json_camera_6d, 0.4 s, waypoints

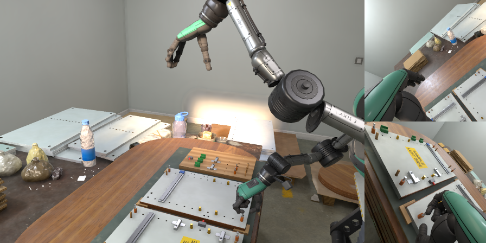R 234 338 1005, -4 94 33, -99 2 -17, 10, tips 18 29 106, 18 64 106, 6 43 74, -10 40 66, -21 39 60. L 26 -173 842, -2 94 33, 90 16 -41, 96, tips 15 12 123, 21 -106 124, 4 -106 125, -13 -107 122, -28 -104 102. Base. Camera 884, 2 -94 -33
{"right": {"position": [0.234, 0.338, 1.005], "rotation": [0.166, 0.334, -0.928, -0.985, 0.018, -0.170], "gripper": 0.010, "thumb": [0.018, 0.029, 0.106], "index": [0.018, 0.064, 0.106], "middle": [0.006, 0.043, 0.074], "ring": [-0.010, 0.040, 0.066], "little": [-0.021, 0.039, 0.060]}, "left": {"position": [0.026, -0.173, 0.842], "rotation": [0.439, -0.290, 0.851, 0.898, 0.163, -0.408], "gripper": 0.096, "thumb": [0.015, 0.012, 0.123], "index": [0.021, -0.106, 0.124], "middle": [0.004, -0.106, 0.125], "ring": [-0.013, -0.107, 0.122], "little": [-0.028, -0.104, 0.102]}, "base": [0.000, 0.000, 0.000]}

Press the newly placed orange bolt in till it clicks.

{"right": {"position": [0.236, 0.354, 1.014], "rotation": [0.165, 0.336, -0.927, -0.986, 0.028, -0.165], "gripper": 0.010, "thumb": [0.018, 0.029, 0.106], "index": [0.017, 0.065, 0.109], "middle": [0.006, 0.043, 0.074], "ring": [-0.010, 0.040, 0.065], "little": [-0.021, 0.039, 0.060]}, "left": {"position": [0.025, -0.173, 0.842], "rotation": [0.439, -0.289, 0.851, 0.898, 0.162, -0.408], "gripper": 0.096, "thumb": [0.015, 0.012, 0.123], "index": [0.021, -0.106, 0.124], "middle": [0.004, -0.106, 0.125], "ring": [-0.013, -0.107, 0.122], "little": [-0.028, -0.104, 0.102]}, "base": [0.000, 0.000, 0.000]}
